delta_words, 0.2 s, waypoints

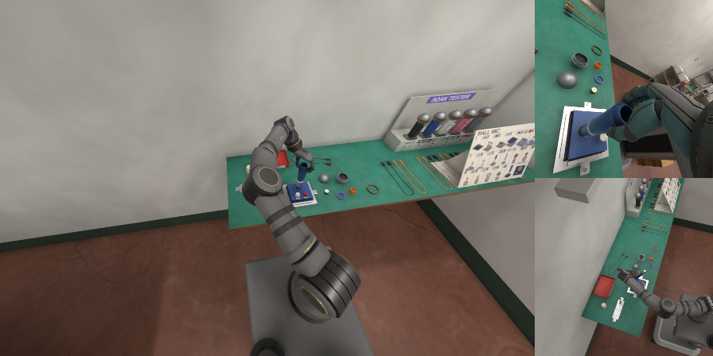R 162 590 536, 0 100 0, 87 0 -49, 36, tips 13 14 105, 20 62 105, 5 62 105. Base. Camera 1557, 0 78 63, 100 0 0

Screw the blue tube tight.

R right 1 away 1 ccw 6 open 2t500499500i500501500m500501500 B500500500
